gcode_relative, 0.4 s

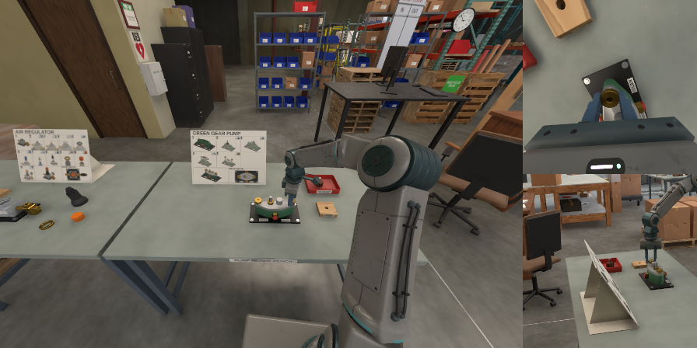R 574 82 85, 0 -2 -100, -97 23 -1, 30. Camera 11 159 650, 79 8 -60, 10 -99 0

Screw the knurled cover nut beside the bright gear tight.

G91 G1 X-0.3 Y-0.7 Z-0.2 A0.5 B-0.7 C-46.2 S21.0
